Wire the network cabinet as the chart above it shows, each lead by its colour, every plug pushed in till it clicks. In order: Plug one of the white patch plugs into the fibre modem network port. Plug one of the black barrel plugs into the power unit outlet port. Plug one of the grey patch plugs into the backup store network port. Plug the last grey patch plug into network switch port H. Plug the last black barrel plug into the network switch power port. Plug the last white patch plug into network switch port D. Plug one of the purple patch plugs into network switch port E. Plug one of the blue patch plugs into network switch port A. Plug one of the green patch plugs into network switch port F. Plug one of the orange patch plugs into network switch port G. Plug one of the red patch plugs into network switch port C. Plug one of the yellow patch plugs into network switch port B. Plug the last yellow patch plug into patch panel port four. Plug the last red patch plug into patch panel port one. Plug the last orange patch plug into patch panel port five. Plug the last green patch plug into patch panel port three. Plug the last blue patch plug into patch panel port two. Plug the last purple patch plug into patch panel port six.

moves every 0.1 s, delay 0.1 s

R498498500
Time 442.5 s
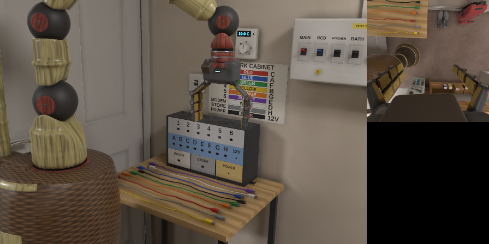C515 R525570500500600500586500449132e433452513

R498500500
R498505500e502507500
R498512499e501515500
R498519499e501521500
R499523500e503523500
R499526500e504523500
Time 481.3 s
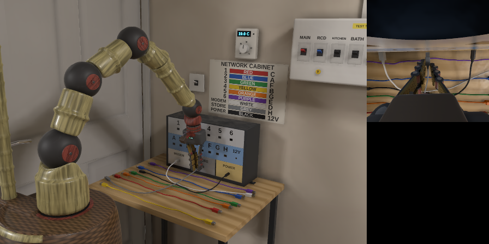C515 R515655638510599514583500444012e454517571

R503498504
R503498505
R505498507
R506497508
R507497509
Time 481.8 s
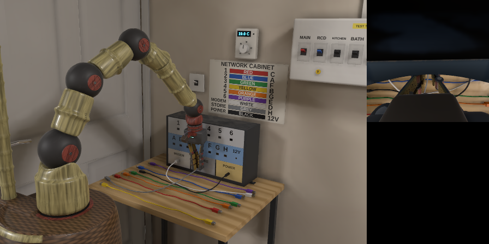C515 R517656641509599513583500444012e456519573

R508497511
hold
hold
R503497504
R501497500
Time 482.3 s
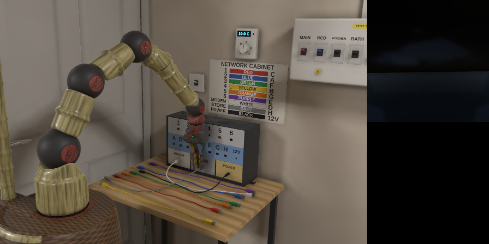C515 R518656642508599512583500444012e457521574

R499497499
R498497497
hold
hold
R498497498500500500510
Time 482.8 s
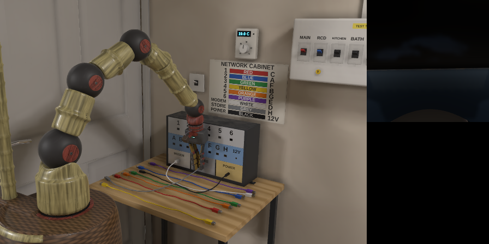C515 R518656642510599514583500444012e456519573

hold
hold
hold
hold
hold
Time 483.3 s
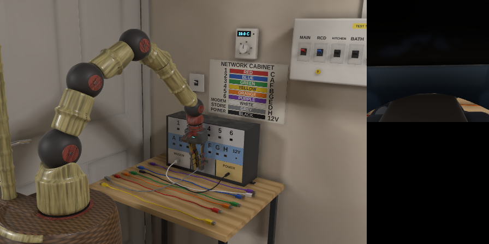C515 R517655641510599514583500444023e456519573

R500498499
R499495498
R497490497500499500500
R490484496500496500500
R482479495500493500500
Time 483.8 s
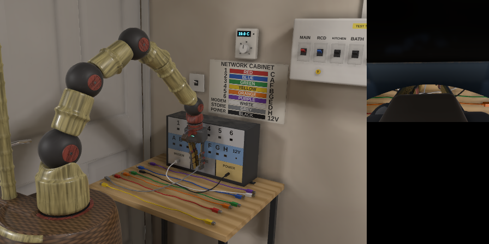C515 R516653641509599514583500445022e455518572

R471479494500489500500
R460482493500485500500
R450489493500482500500
R445495492500480500500
R443498493500480501500
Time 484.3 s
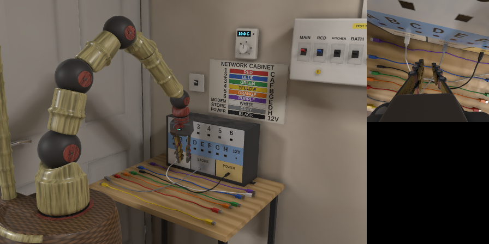C515 R497646638507598516594499467022e444509565

R443499493500480501500
R443499493500480501500
R443499493500480501500
R442500494500480501500
R443501494500480501500
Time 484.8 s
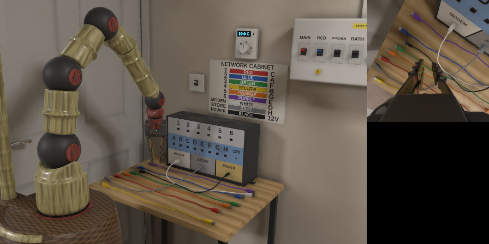C515 R468646634501598517600499503022e431502560

R443504494500480501500
R444506494500480502500
R444508494500480502500
R445509495500480501500
R447511495500481501500
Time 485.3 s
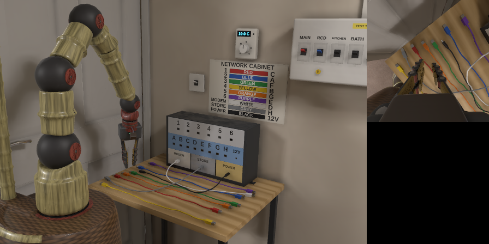C515 R438649631494599516593499538022e420500557

R452512494500483501500
R463512495500487501500
R474511497500491502500
R486510498500495502500
R495507499
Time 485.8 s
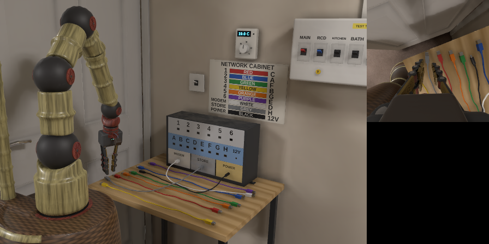C515 R418656630490599514581500559023e413502560

R499502499
hold
hold
hold
R501502500500499500500
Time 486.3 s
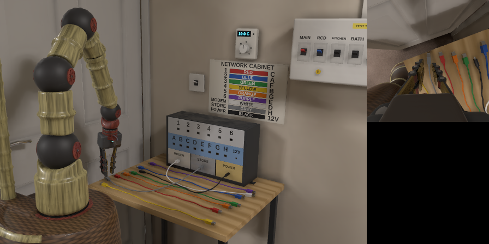C515 R418657629489598514581500559022e413503561

R501507500500498500500
R501512500500498500500
R502515500501498500500
R502514499
R501511499
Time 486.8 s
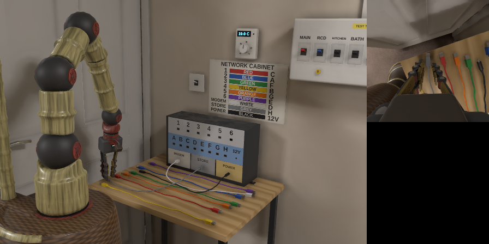C515 R418663630489598514579500562022e414506565

R500506499
R500503499
hold
hold
R501501498
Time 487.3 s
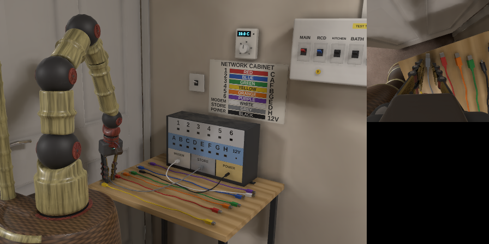C515 R418665630489598514579500562022e415508567

R502500498500500499477
hold
hold
R501500498501500500500
hold
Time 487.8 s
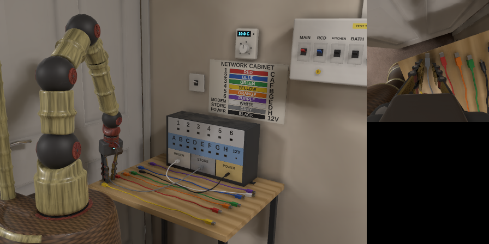C515 R419665630490599513579500562023e415508567

R501500498
hold
hold
hold
hold
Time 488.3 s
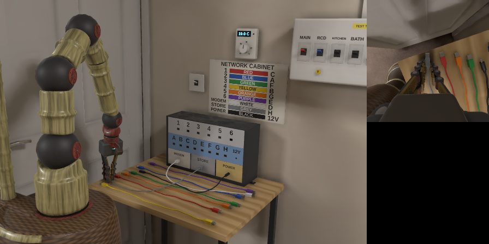C515 R419666630489598514579500562013e415508567

hold
R501496498
R501492498
R505484498500502500500
R511478498500504500500
